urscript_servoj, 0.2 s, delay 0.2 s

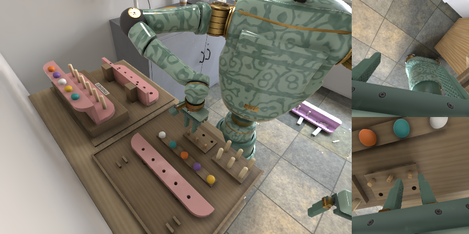R joints 103 49 -123 131 97 -78 128, 335 -203 69, 0 0 -100, -37 -93 0, 30. L joints 76 49 -74 95 114 -112 81, 498 278 111, 0 0 -100, 0 -100 0, 110. Torso joints 368. Base. Camera 797 -83 638, -63 -25 -74, -42 91 5
servoj([1.7950, 0.8475, -2.1463, 2.2901, 1.6875, -1.3667, 2.2373]) # right
rq_move(186) # right
servoj([1.3242, 0.8520, -1.2992, 1.6555, 1.9839, -1.9498, 1.4058]) # left
rq_move(0) # left
set_torso([0.368])
set_base([0.000, 0.000, 0.0000])

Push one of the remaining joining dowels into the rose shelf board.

servoj([1.7744, 0.8473, -2.1474, 2.2761, 1.6624, -1.3552, 2.2267]) # right
servoj([1.3238, 0.8516, -1.2990, 1.6543, 1.9839, -1.9494, 1.4051]) # left
set_base([0.000, 0.000, 0.0001])
